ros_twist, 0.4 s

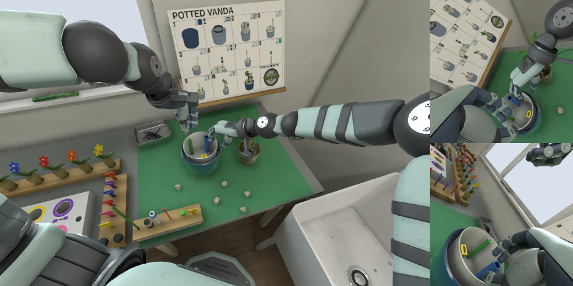R 491 107 979, 3 30 -95, 26 92 29, 22, tips 13 22 104, 20 57 105, 5 57 105, -8 34 55. L 410 162 1119, -20 -16 -97, -98 2 20, 14, tips 13 -26 104, 20 -52 106, 6 -53 105, -8 -34 56. Base. Head 15 51. Camera 128 20 1445, 60 16 -78, 25 -97 0

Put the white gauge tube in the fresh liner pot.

right_twist: {linear: {x: 0.002, y: -0.002, z: -0.001}, angular: {x: 0.00, y: 0.00, z: 0.00}}
right_gripper: {position: 0.023}
right_thumb: {thumb_x: 0.000, thumb_y: 0.000, thumb_z: 0.000}
right_index: {index_x: 0.000, index_y: 0.000, index_z: 0.000}
right_middle: {middle_x: 0.000, middle_y: 0.000, middle_z: 0.000}
right_ring: {ring_x: 0.000, ring_y: 0.000, ring_z: 0.000}
left_twist: {linear: {x: 0.002, y: -0.003, z: 0.000}, angular: {x: 0.00, y: 0.00, z: 0.00}}
left_gripper: {position: 0.014}
left_thumb: {thumb_x: 0.000, thumb_y: 0.000, thumb_z: 0.000}
left_index: {index_x: 0.000, index_y: 0.000, index_z: 0.000}
left_middle: {middle_x: 0.000, middle_y: 0.000, middle_z: 0.000}
left_ring: {ring_x: 0.000, ring_y: 0.000, ring_z: 0.000}
cmd_vel: {linear: {x: -0.043, y: 0.005}, angular: {z: 0.174}}
head: {pan: 0.00, tilt: 0.00}
